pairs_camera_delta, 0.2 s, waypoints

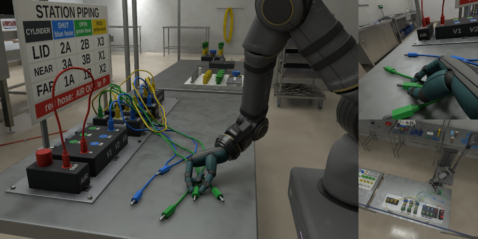R 38 150 675, -18 79 -58, -97 -4 25, 1, tips 13 30 104, 18 50 105, 5 37 60. Base. Camera 357, 0 -95 -31

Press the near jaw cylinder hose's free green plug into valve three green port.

position x=+0 y=+1 z=+0 rotation rx=+0.1 ry=+0.0 rz=-0.4 grip=-1 thumb thumb_x=+2 thumb_y=+22 thumb_z=-10 index index_x=-1 index_y=-22 index_z=-11 middle middle_x=+0 middle_y=+0 middle_z=-2 | base forward=+0 left=+0 turn_left=+0.0
